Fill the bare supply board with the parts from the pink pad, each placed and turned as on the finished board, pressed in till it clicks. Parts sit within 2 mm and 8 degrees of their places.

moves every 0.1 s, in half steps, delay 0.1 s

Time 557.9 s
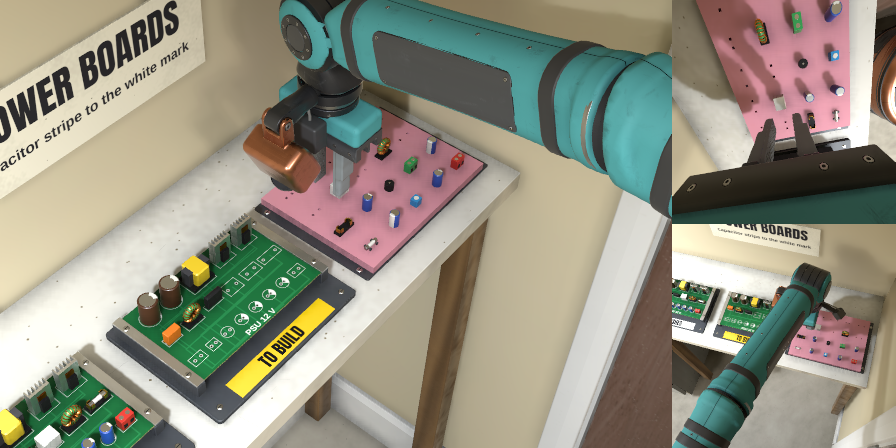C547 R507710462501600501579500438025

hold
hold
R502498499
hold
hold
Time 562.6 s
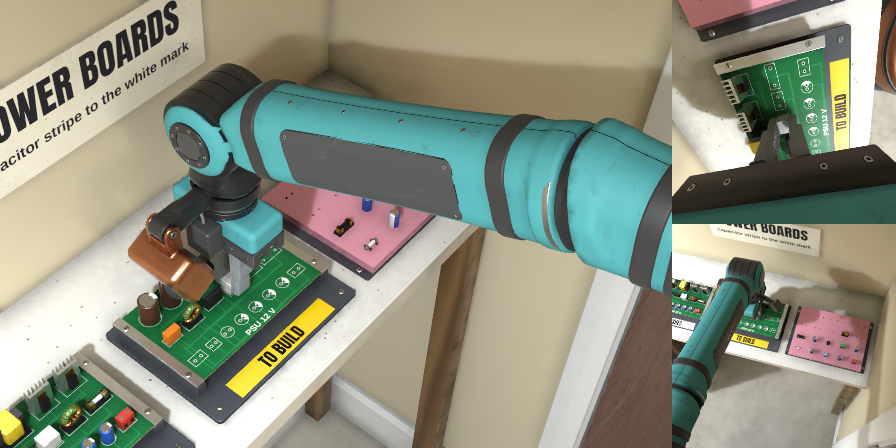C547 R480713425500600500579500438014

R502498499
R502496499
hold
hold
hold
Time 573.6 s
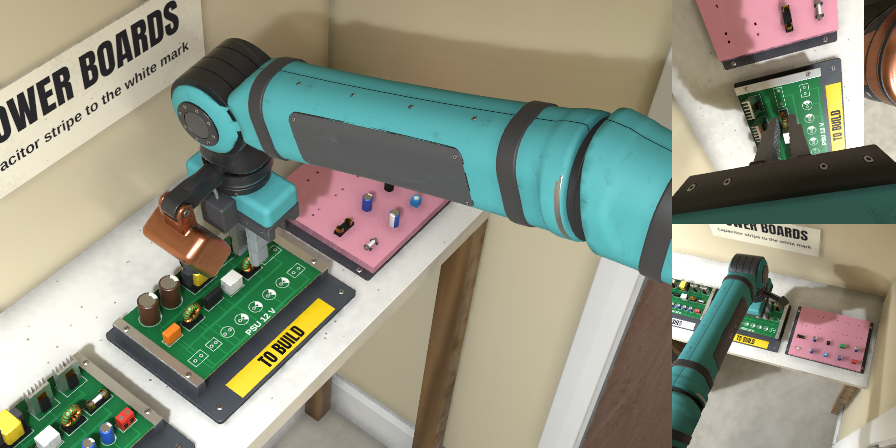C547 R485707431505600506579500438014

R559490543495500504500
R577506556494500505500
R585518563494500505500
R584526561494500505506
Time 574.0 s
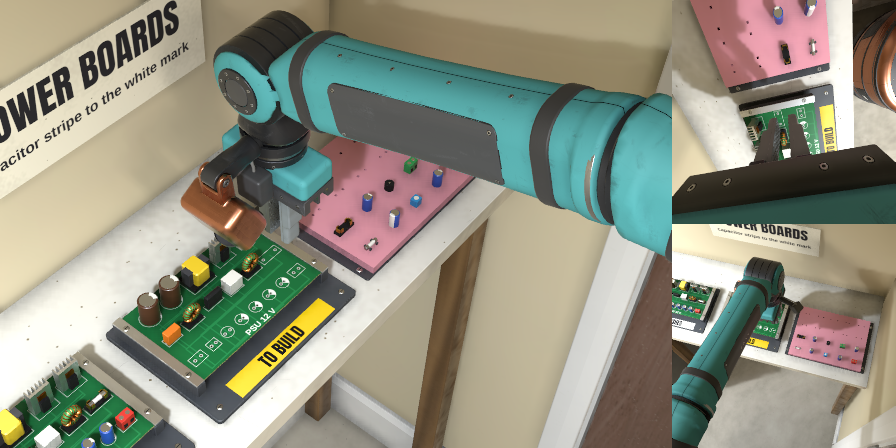C547 R495705439503600504579500438014

R580532559495500504500
R568530548495500504500
R552528538
R533520522
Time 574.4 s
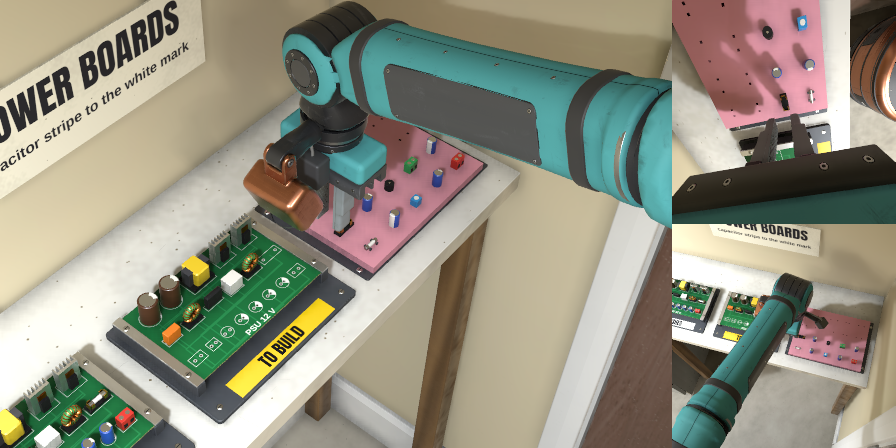C547 R507711448500600500579500438020

R516510510
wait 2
R502498499
hold
R502500499
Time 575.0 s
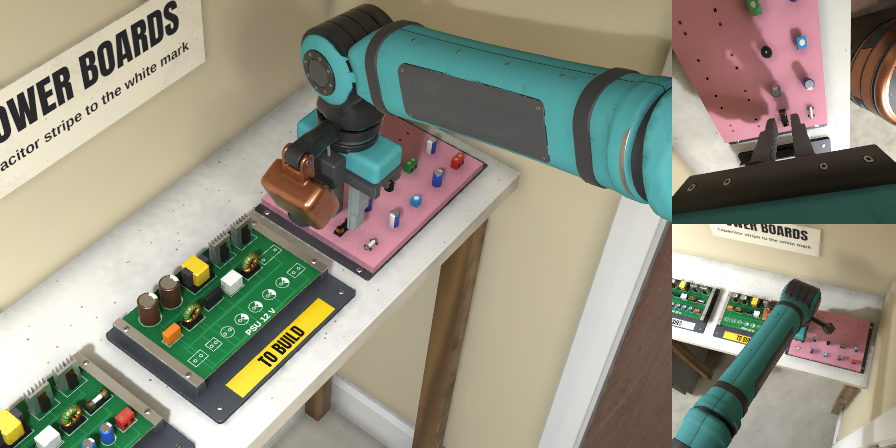C547 R510713451500600500579500438020

R500506497
R500514497
R500518497
R502518499
hold
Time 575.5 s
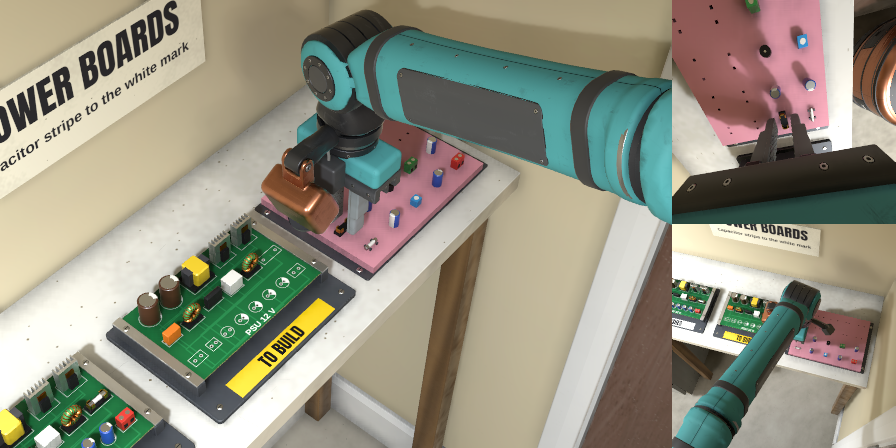C547 R510715451500600500579500438020

hold
hold
hold
R500498500500500500480
hold
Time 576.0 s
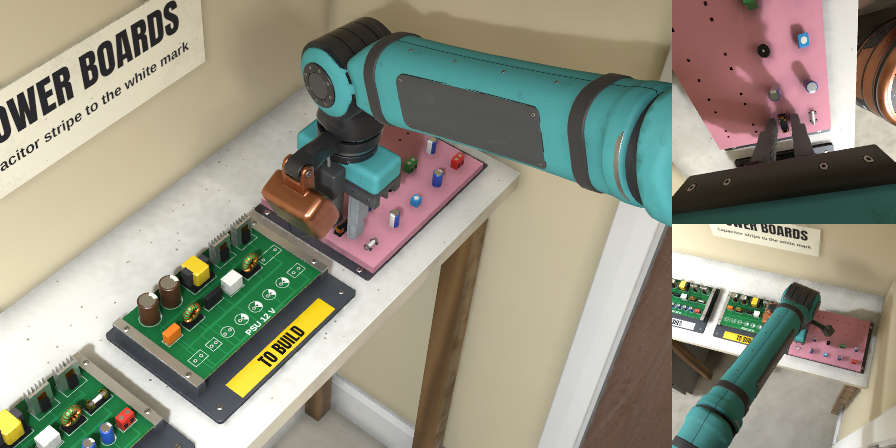C547 R511717451500600500579500438020

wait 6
R500498497
hold
hold
R500490497
R499482496
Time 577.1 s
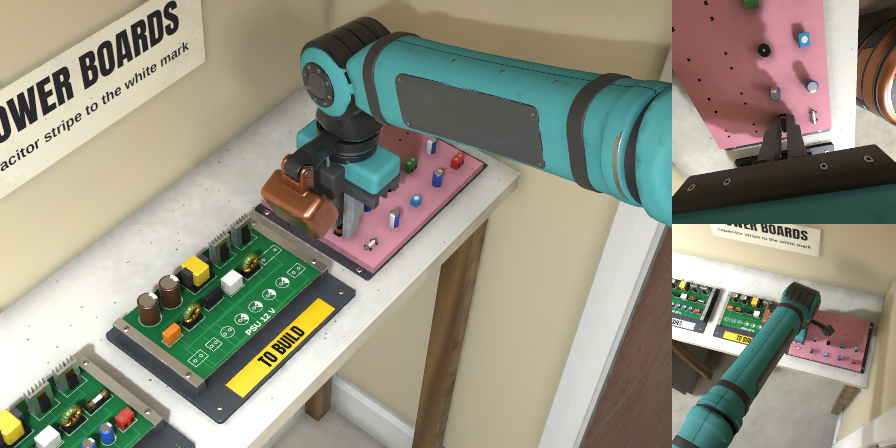C547 R510717451500600500579500438009

R488472491
R472468481
R447468465
R426472451
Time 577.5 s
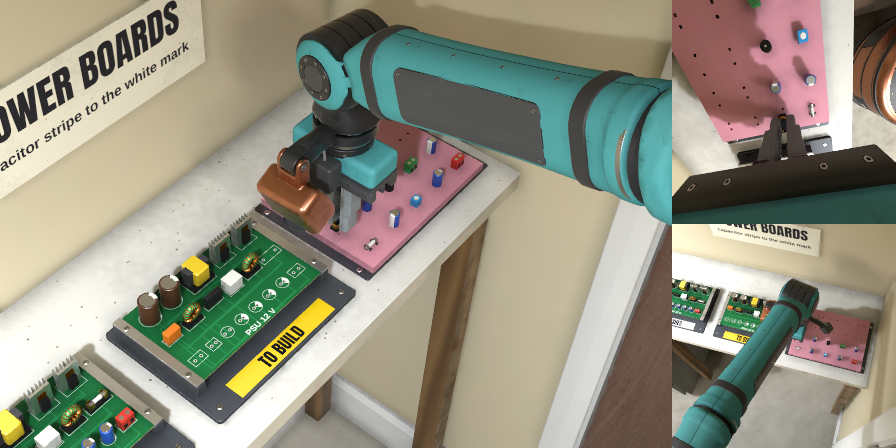C547 R509713449500600500579500438009

R416480444
R417488446
R434498458
R452504469
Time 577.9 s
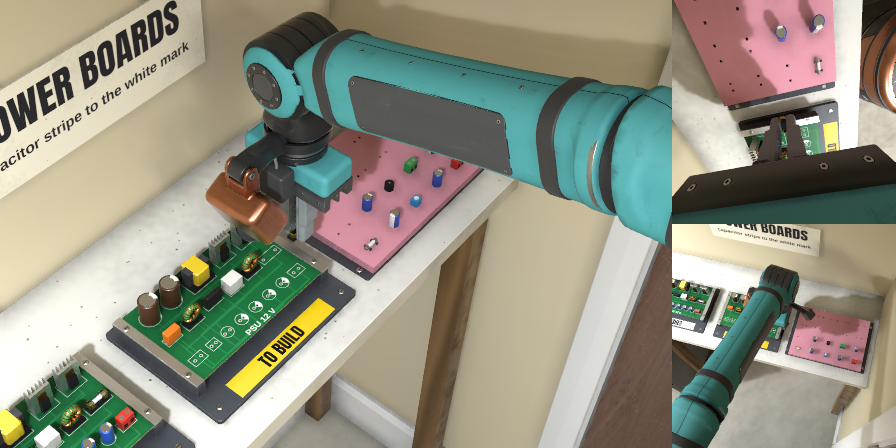C547 R496710441501600500579500438009

R476512483
R491514492
R500516497
R502514499
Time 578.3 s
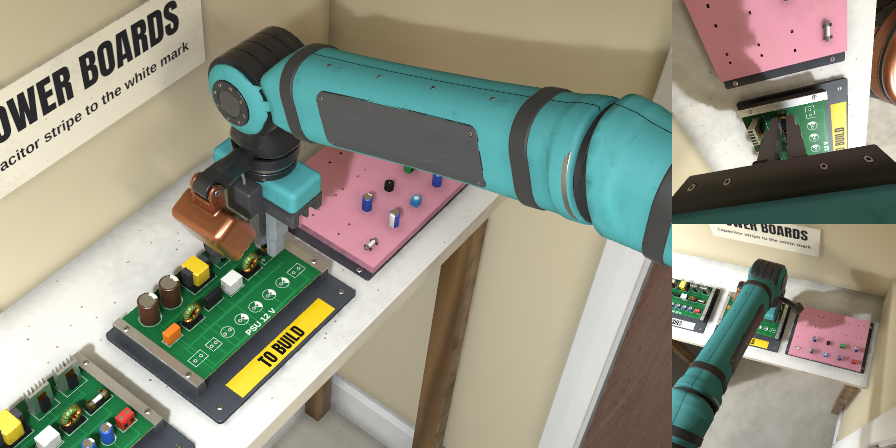C547 R489712437500600500579500438009

hold
hold
hold
R502504499
R502510499
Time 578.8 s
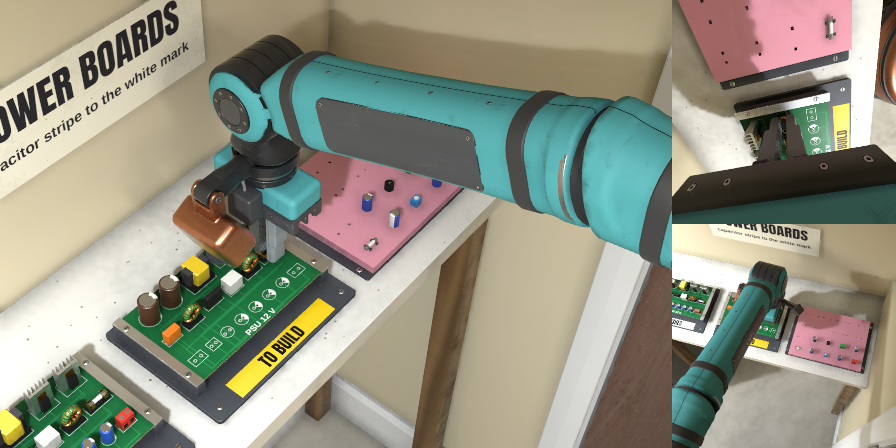C547 R489714437500600500579500438009

R502514499
R502518499
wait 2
R502508499
R502498499
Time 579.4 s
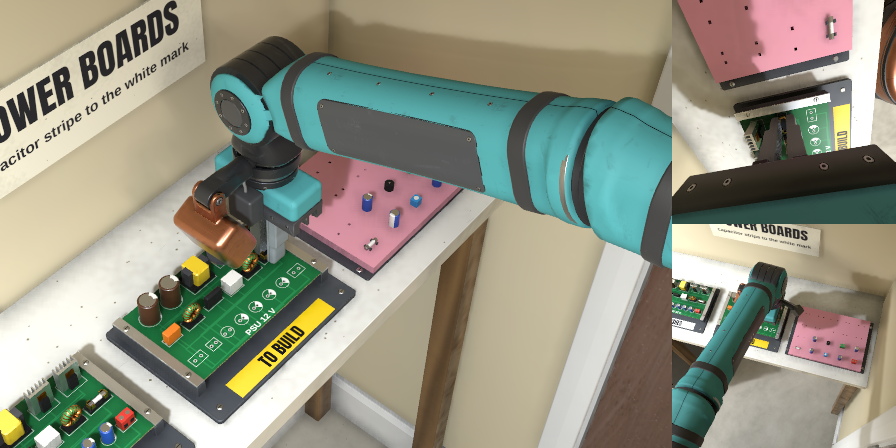C547 R489714437500600500579500438009

R502496499
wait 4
R502494499
hold
hold
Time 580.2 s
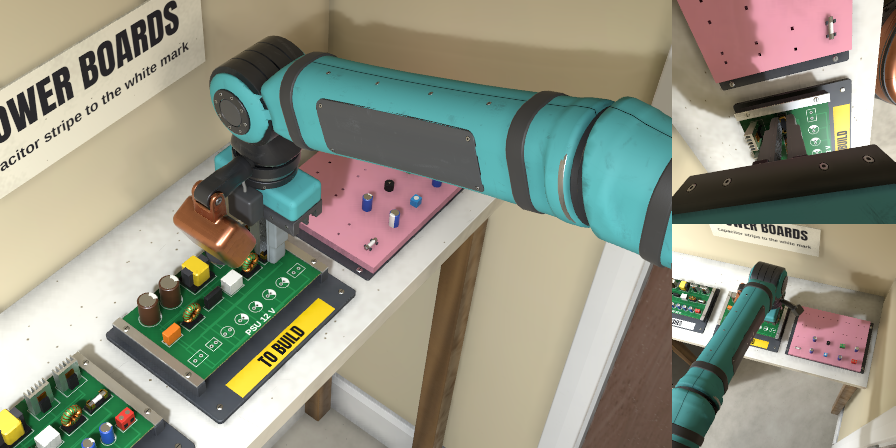C547 R489714437500600500579500438009

R502494499500500500510
R502494499500500500508
hold
hold
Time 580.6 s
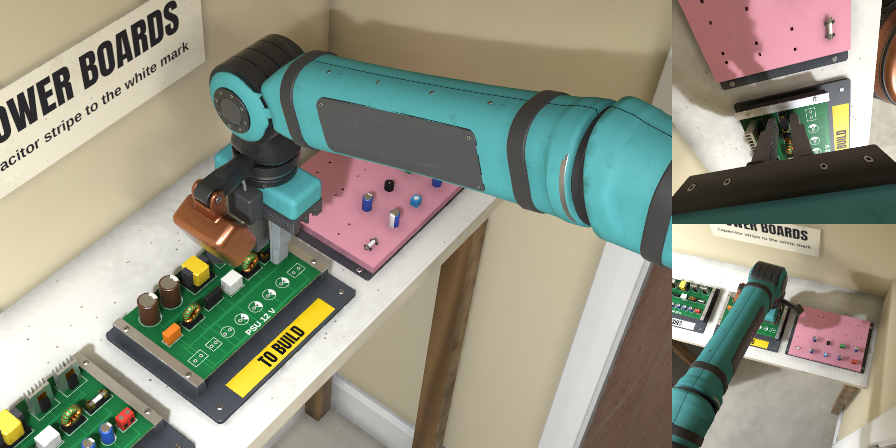C547 R489713437500600500579500438017

R502494499
R502486499
R507480505
R518478516
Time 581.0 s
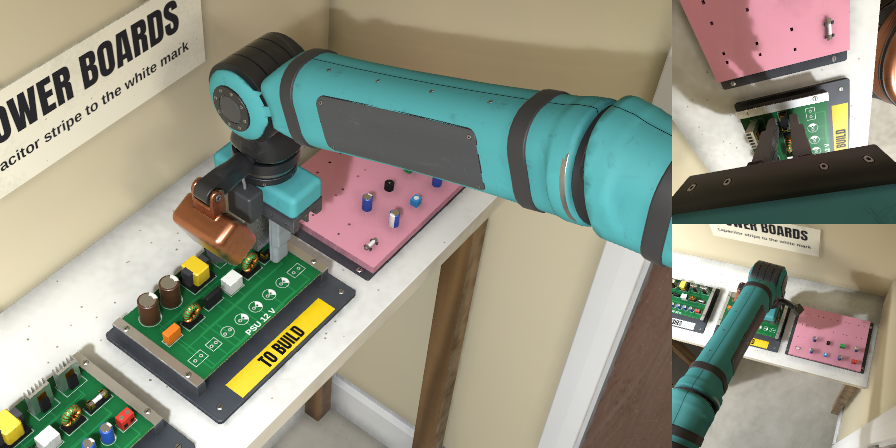C547 R489712437500600500579500438017

R538480536502500499500
R562484556
R578490571503500498500
R587494579505500496500
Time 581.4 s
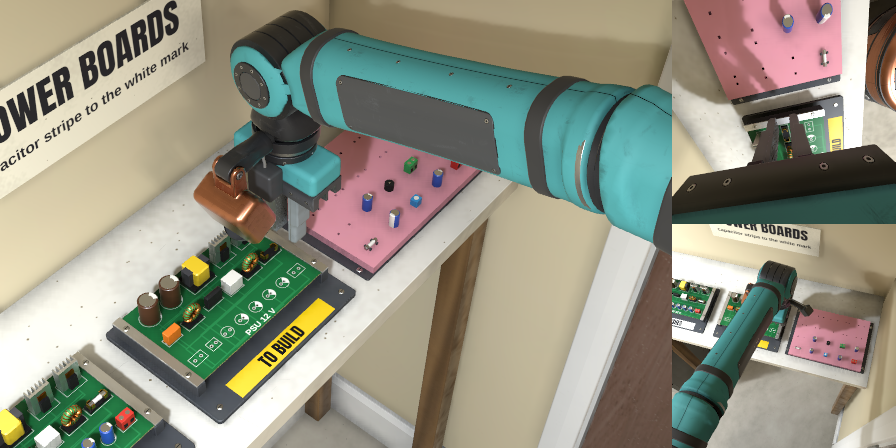C547 R496709444501600500579500438017

R590498582
R590500582505500496500
R590502582505500496503
R590504582505500496500
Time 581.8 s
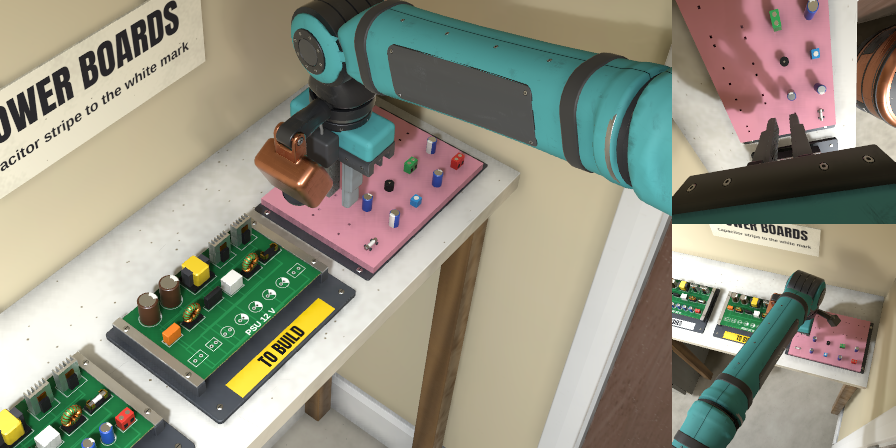C547 R511710458502600502579500438017

R587506579505500496500
R583506577505500496500
R571506564505502496500
R553504548
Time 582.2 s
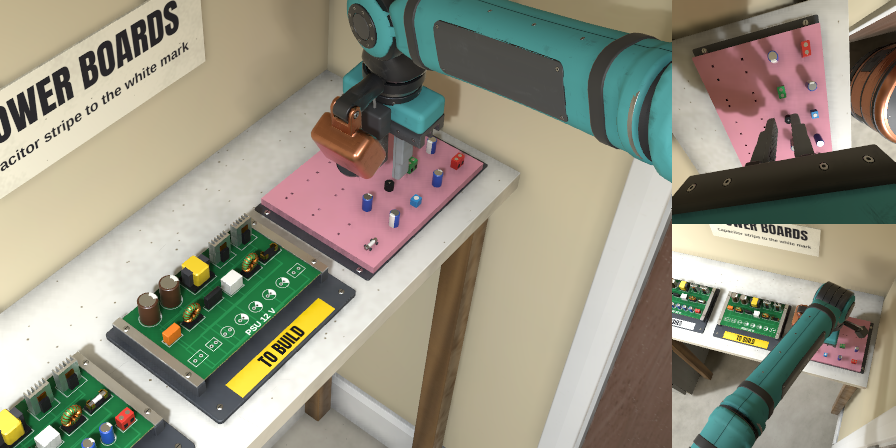C547 R525711471504600505579500438020

R532502528
R517498512
hold
R502496499
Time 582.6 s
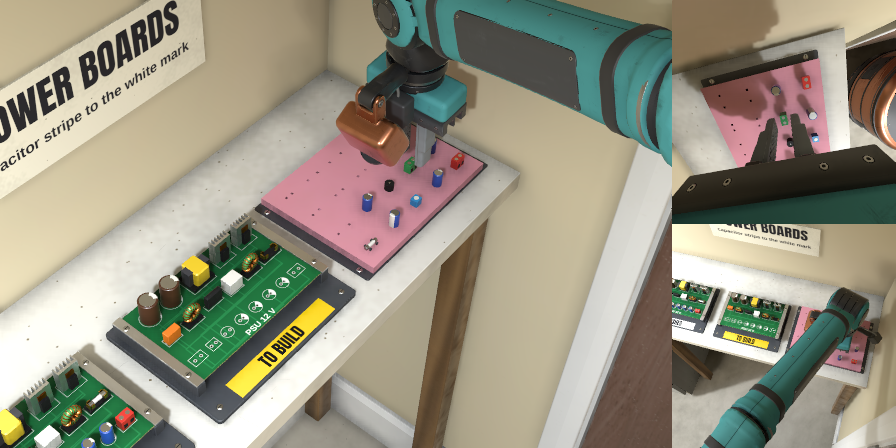C547 R531712477505600505578500438020

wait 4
R500498497
hold
hold
R499508498
R499518498
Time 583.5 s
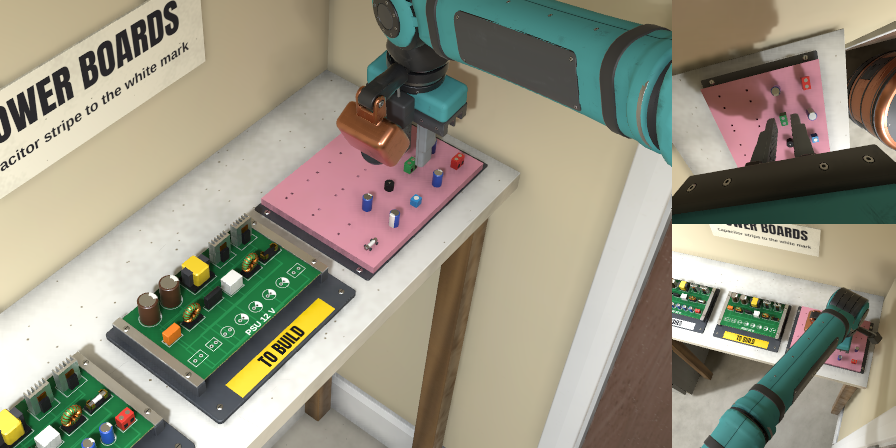C547 R531712477505600506578500438020

R499524498
R500522497
hold
hold
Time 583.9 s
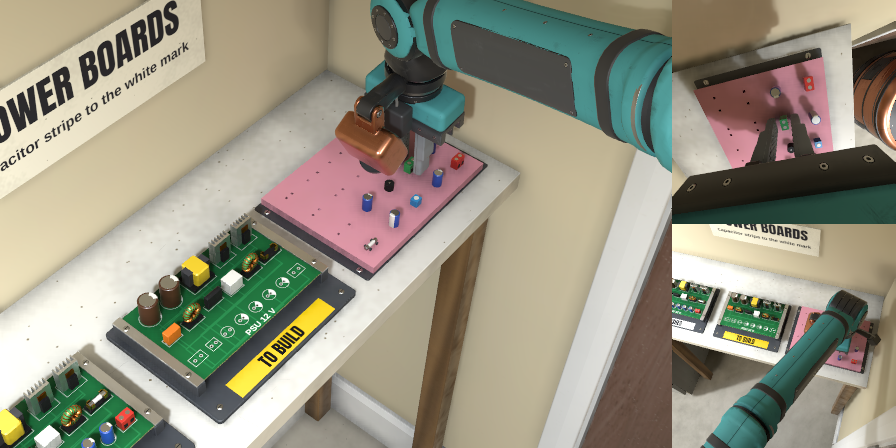C547 R531716477505600506578500438020

hold
hold
R500498497500500500480
hold
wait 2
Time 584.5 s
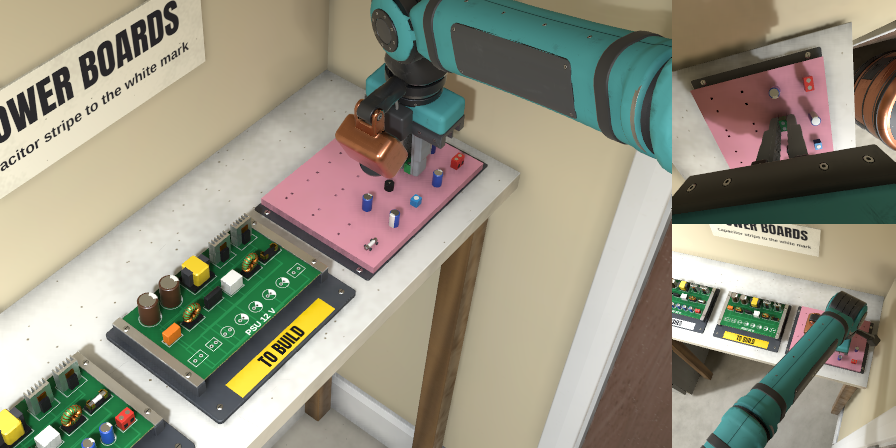C547 R531716476505600506578500438009

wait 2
R500490500
R498482497
R490474485
R478470466
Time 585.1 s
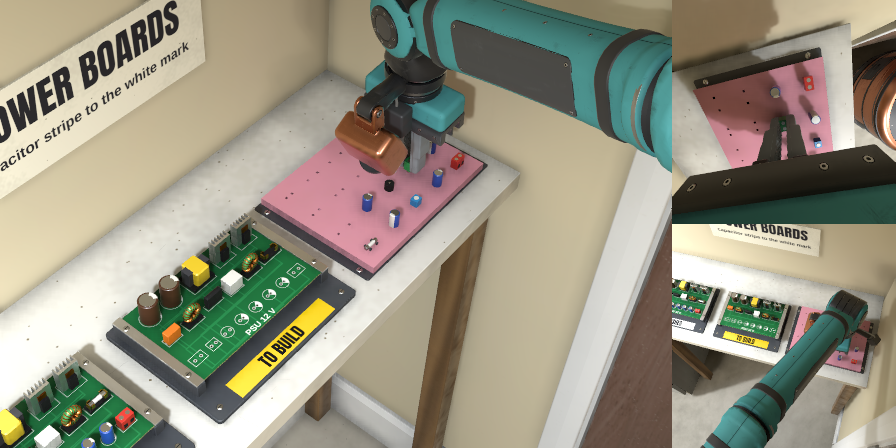C547 R531715476505600506578500438009

R457468440
R440466418
R424470402
R422474396
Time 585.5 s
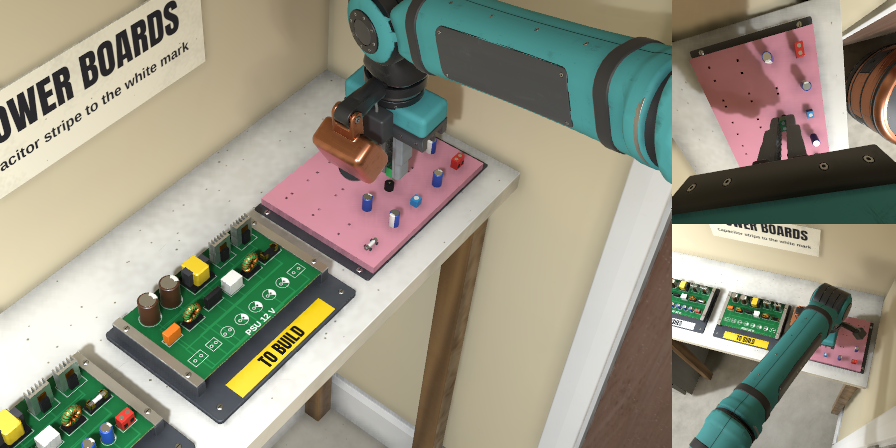C547 R523710467505600506578500438009

R421480394
R422484396
R422490396
R422494396
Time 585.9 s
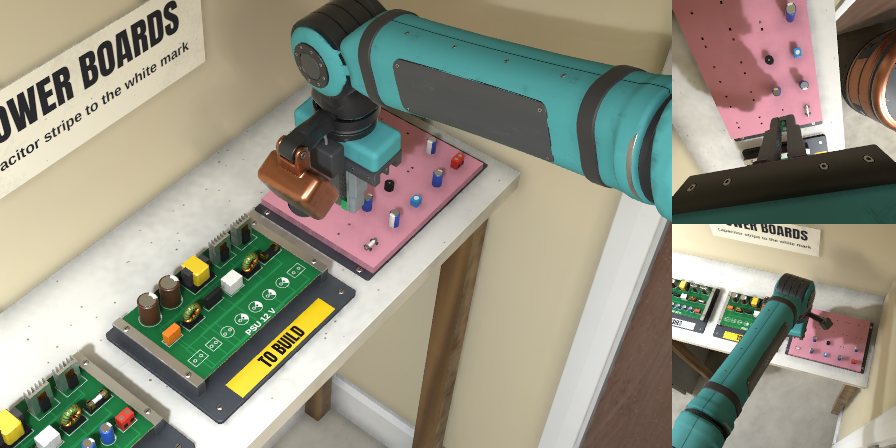C547 R510707449506600506578499438009

R421498394
R421500394
R422502396
R422502396
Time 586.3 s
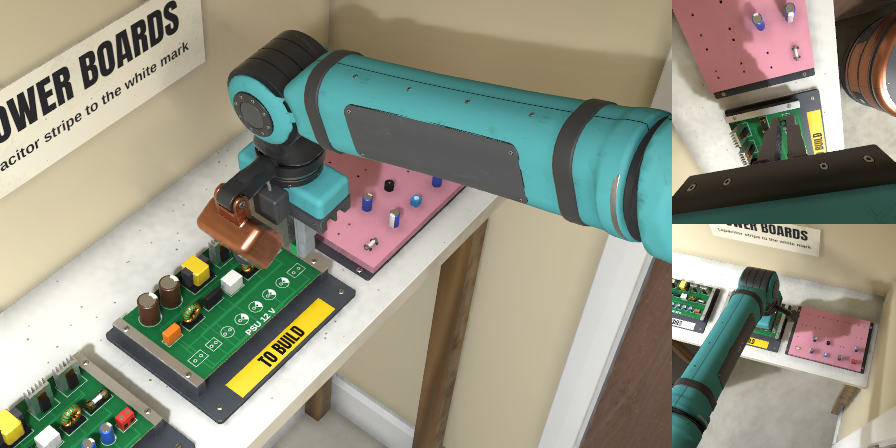C547 R496707431506600506578500438009

R422504396
R422506396
R426508401
R432508408
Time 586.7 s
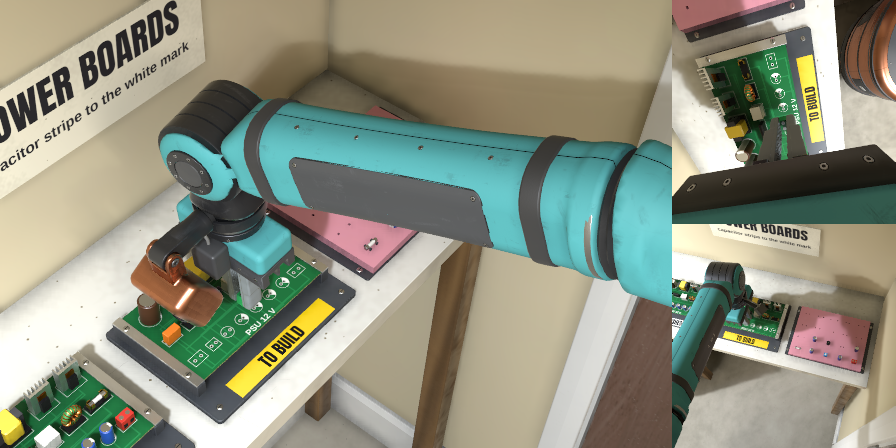C547 R483708414506600506578500438009

R448508429
R464510449
R480512472
R493514488
